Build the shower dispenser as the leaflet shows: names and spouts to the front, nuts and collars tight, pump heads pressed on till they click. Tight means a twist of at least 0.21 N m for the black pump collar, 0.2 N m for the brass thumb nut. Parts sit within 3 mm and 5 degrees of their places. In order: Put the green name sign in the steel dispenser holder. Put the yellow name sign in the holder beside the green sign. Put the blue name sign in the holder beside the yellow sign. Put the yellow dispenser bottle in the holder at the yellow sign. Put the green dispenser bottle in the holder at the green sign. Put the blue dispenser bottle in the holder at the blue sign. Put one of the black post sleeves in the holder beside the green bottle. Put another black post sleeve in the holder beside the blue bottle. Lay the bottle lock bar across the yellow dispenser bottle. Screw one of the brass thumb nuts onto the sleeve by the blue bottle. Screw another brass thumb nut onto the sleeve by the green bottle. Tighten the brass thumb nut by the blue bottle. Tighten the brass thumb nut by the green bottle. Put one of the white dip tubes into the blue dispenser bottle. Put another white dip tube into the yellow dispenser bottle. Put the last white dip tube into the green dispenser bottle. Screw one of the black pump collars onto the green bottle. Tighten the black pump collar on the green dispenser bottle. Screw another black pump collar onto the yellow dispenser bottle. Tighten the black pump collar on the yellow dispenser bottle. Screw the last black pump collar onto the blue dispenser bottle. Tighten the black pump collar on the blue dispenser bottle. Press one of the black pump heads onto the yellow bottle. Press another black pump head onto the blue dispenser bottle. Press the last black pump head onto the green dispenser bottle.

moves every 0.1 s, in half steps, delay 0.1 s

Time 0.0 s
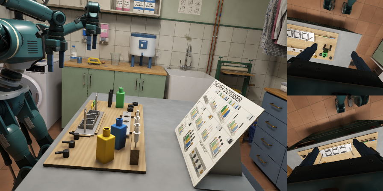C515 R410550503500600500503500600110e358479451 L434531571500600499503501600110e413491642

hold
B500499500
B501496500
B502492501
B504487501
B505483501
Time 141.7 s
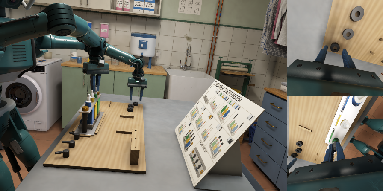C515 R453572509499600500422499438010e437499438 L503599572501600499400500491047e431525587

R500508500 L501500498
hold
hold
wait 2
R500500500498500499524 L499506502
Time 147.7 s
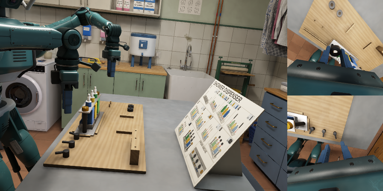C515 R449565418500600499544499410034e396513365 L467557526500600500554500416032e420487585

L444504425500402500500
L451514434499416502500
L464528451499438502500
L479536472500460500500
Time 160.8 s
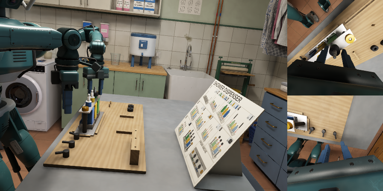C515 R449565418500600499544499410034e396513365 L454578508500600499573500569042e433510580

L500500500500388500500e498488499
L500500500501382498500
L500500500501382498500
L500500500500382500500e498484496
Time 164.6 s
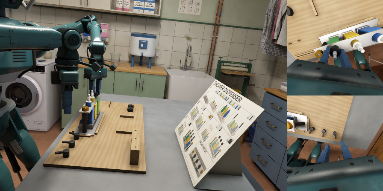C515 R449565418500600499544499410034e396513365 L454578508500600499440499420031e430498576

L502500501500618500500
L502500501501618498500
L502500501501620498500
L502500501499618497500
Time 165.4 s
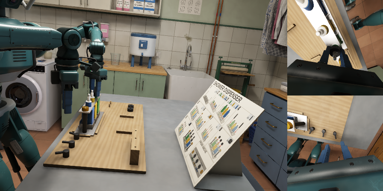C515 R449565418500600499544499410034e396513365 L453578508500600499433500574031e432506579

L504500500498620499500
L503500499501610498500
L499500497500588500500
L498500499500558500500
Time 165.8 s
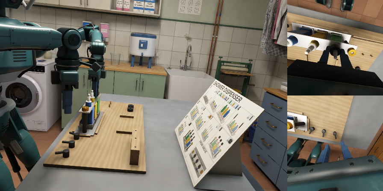C515 R449565418500600499544499410034e396513365 L454578508500600499511501599032e432509580

L500502500500530500500
hold
hold
L500502500500502500515
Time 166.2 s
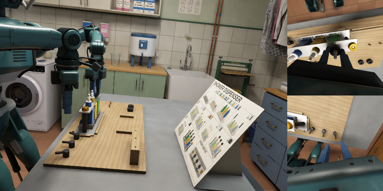C515 R449565418500600499544499410034e396513365 L454578508500600499536501593032e433510580

Le499492497
L500500500
hold
hold
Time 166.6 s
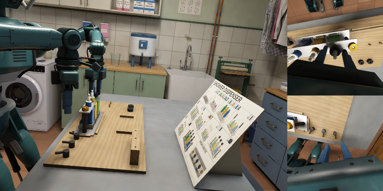C515 R449565418500600499544499410034e396513365 L454578508500600499537501593047e432509579

hold
L500498500
L500490500
L500478500
L500454500
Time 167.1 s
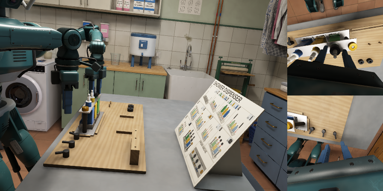C515 R449565418500600499544499410034e396513365 L454577508500600499537501593047e432508580

L502432504500496500500
L513426517500482500500
L527436532500462500500
L547460555500436500500
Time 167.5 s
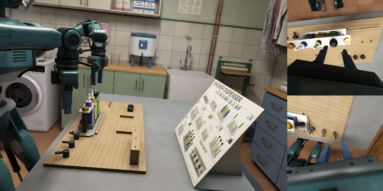C515 R449565418500600499544499410034e396513365 L456563511500600499528501596047e430503581

L562482573502416501500e480490530
L572500584502406501500e481494528
L573510585500404500500
L567532579500410500500
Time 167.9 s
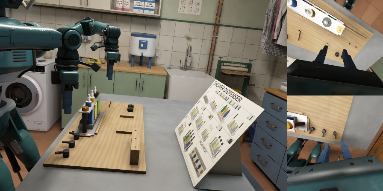C515 R449565418500600499544499410034e396513365 L470560526500600500466500594047e426501587

L563554571500418500500
L558574564500424500500
L554588562503428499500
L552594561503430499500
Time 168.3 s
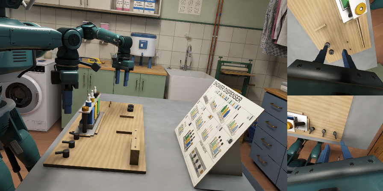C515 R449565418500600499544499410034e396513365 L483572542499600499417500556047e426507591

L552592558501432498500e514542492
L548588556501436498500e514542487
L542580548501444498500e514542485
L527558530498464499500
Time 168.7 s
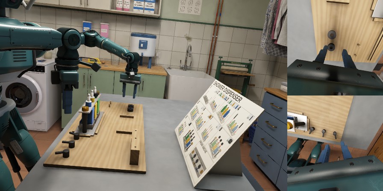C515 R449565418500600499544499410034e396513365 L494592555499600500400500509047e429516589

L515534514498482499500
L507516504501492498500
hold
hold
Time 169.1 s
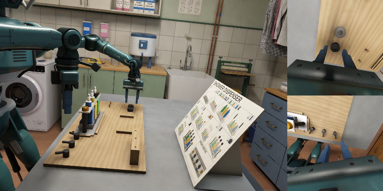C515 R449565418500600499544499410034e396513365 L497599558500600499400500495047e431522587

hold
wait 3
L499506502
L499516502500502500500
L499526502
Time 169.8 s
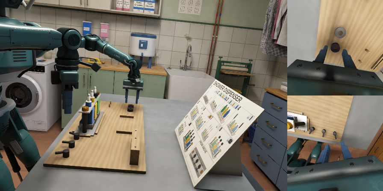C515 R449565418500600499544499410034e396513365 L497599558500600500400500496047e431522587

L499530502
L500524500
L500518500
hold
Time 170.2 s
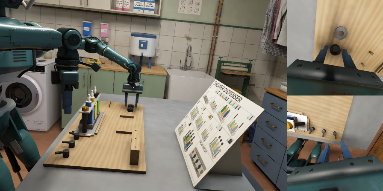C515 R449565418500600499544499410034e396513365 L497605558500600500400500497047e431525586

hold
hold
L500500500500500500460
L500500500500500500460
L500500500500500500460
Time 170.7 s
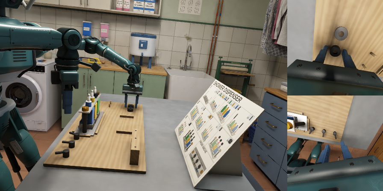C515 R449565418500600499544499410034e396513365 L497606558500600500400500497047e431525586

L500500500500500500462
hold
hold
L500494500
L498484499500498500500
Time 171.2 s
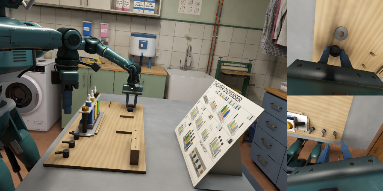C515 R449565418500600499544499410034e396513365 L497606558500600500400500497032e431525586

L498460496500494500500
L494432490500490500500
L490408485500484500500
L487390483500478500500
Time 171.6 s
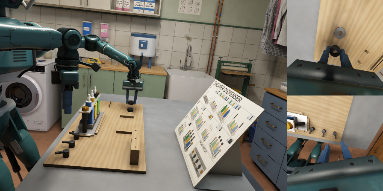C515 R449565418500600499544499410034e396513365 L496597557501600500400501492032e430521588

L486382480500474500500e485436505
L487380479500474500500e488436497
L483392474499468502500e491444492
L477408464499458502500
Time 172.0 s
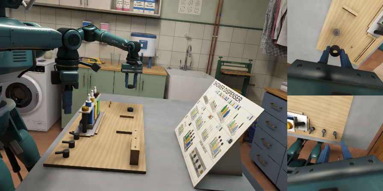C515 R449565418500600499544499410034e396513365 L493572553501600500403501474032e427507589

L468434451502442501500
L460464437502424501500
L455486427500410500500
L450496422500404500500e498466476
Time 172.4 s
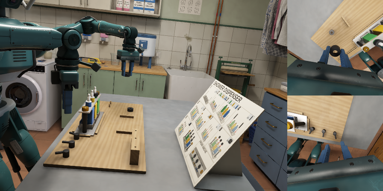C515 R449565418500600499544499410034e396513365 L486557543501600500423501436032e425498587

L448500419499400502500e499464469
L448500419499398502500e501464463
L450500420500400500500
L449500421500400500500
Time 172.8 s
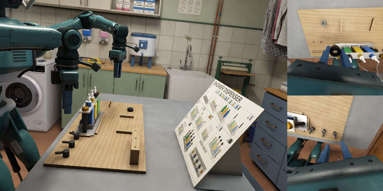C515 R449565418500600499544499410034e396513365 L475557525500600500486500401032e425491580

L448500419500398500500
L448500419500400500500
L449500421500402500500e492458435
L449504424500402500500e488458430
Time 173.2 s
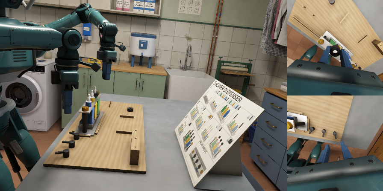C515 R449565418500600499544499410034e396513365 L464557508500600500557500418032e425483569

L458514434500416500500e489472436
L469528450500438500500
L480534470497462501500
L491530488498482499500
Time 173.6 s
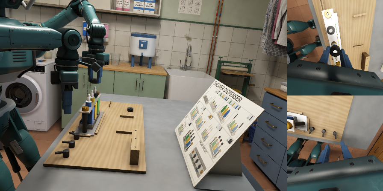C515 R449565418500600499544499410034e396513365 L454560494500600501594500465032e423477555

L498520496
L501508498500500500500
L502502501
hold
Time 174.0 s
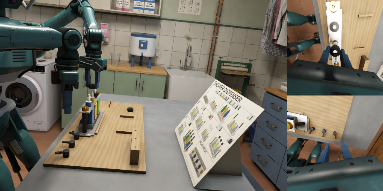C515 R449565418500600499544499410034e396513365 L453565492500600500596500473032e423477553

hold
hold
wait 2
L500504500
L501508498
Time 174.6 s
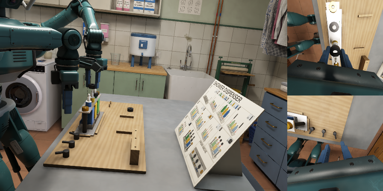C515 R449565418500600499544499410034e396513365 L453565492500600500596500473032e423477553

L499516497
L499522497
L501526498
L501528498
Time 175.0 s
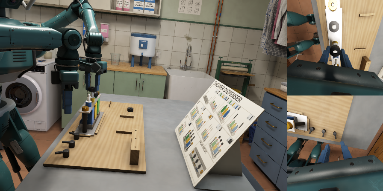C515 R449565418500600499544499410034e396513365 L453569492500600500596500473032e425479552

L500522500
L499514502498500499500
L500506500
L500502500
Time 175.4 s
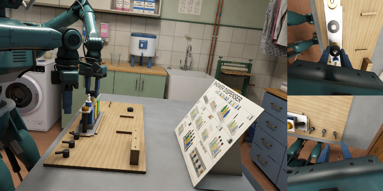C515 R449565418500600499544499410034e396513365 L454573492500600499596499473032e426480551

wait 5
L500502500
L500504500502498501500
L499508502
L499512502
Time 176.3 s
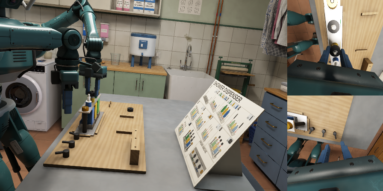C515 R449565418500600499544499410034e396513365 L453574492500600500596500473032e426481551

L500514500
L500512500
L500510500
L500508500498506499500
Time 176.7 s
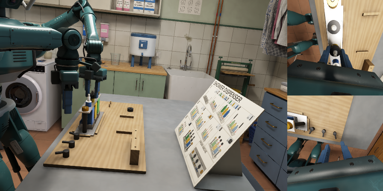C515 R449565418500600499544499410034e396513365 L453576492500600500596500474032e427482550

L500504500500534500500
L500502500500566500500
L500502500499594502500
L500502500499610502500
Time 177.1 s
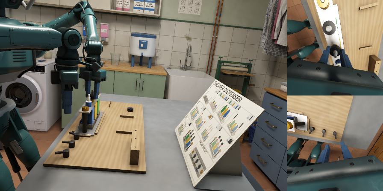C515 R449565418500600499544499410034e396513365 L453577492500600500587499451032e428484552

L500502500500618500500
L500502500500618500500
L500502500500620500500
L500502500500620500500e511526513
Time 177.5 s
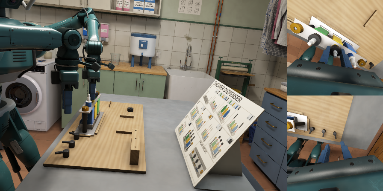C515 R449565418500600499544499410034e396513365 L453577492500600500521500402032e432491557

L500502500500618500500
L502502501500616500500
L502502501500618500500
L502502501500618500500e507520509
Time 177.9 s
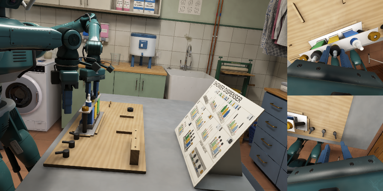C515 R449565418500600499544499410034e396513365 L453577492500600500437500422032e434497560

L500502500500618500500
L500502500500618500500
L500502500500618500500
L502502501500618500500e505518503
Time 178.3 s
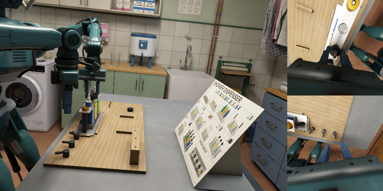C515 R449565418500600499544499410034e396513365 L453577492500600500400500500032e435501562

L501502498500616500500
L501502498500618500500
L500502500500618500500
L500502500500616500500e502514508
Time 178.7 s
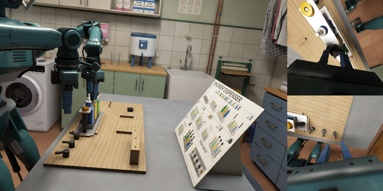C515 R449565418500600499544499410034e396513365 L453577492500600500437500578032e437506563

L500502500499618502500
L501502498499618502500
L501502498500618500500e501512505
L500502500500616500500
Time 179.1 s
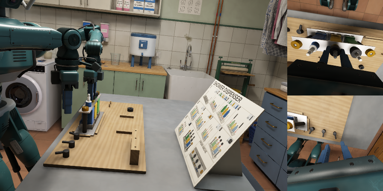C515 R449565418500600499544499410034e396513365 L453577492500600500520500598032e437509564

L500500500499602502500
L500500500499582502500
L500500500500548500500
hold
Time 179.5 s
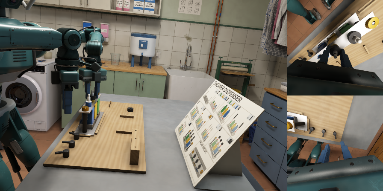C515 R449565418500600499544499410034e396513365 L454577492500600499582500558032e438512565

L498500499500502500500
hold
L500500500500500500510
hold
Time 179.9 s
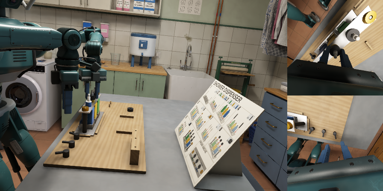C515 R449565418500600499544499410034e396513365 L453577492501600499586500552032e438512565

hold
hold
L500500500499496502500
L500500500500472500500
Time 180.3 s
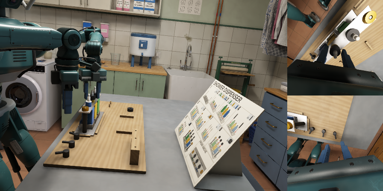C515 R449565418500600499544499410034e396513365 L453577492500600499586500552042e438512565

L500500500500440500500e498490499
L500500500500412500500
L500500500500394500500
L500500500500386500500e498484496
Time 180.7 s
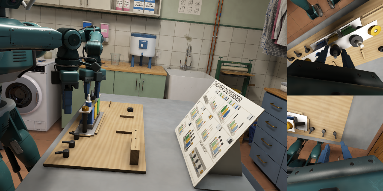C515 R449565418500600499544499410034e396513365 L453577492500600499558501582042e437511565

L500500500500382500500
L500500500500380500500
L500500500500382500500
L500500500500382500500e496478491
